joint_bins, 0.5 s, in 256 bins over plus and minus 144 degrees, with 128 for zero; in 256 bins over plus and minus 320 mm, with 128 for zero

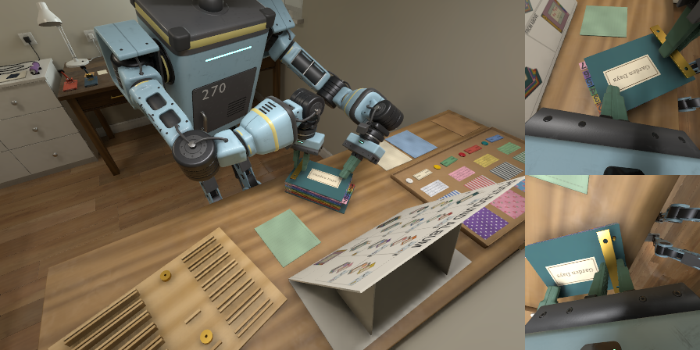R joints 89 8 -77 94 69 -101 -28, 434 25 78, 0 -1 -100, -94 -33 0, 17. L joints 67 25 -38 79 -96 85 -75, 548 99 67, -6 -69 -72, -95 25 -17, 0. Torso joints 456. Base. Camera 803 -449 600, -55 47 -69, 67 74 -3

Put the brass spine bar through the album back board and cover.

127 129 128 130 128 128 129 0 128 128 128 128 128 128 128 0 128 128 128 128
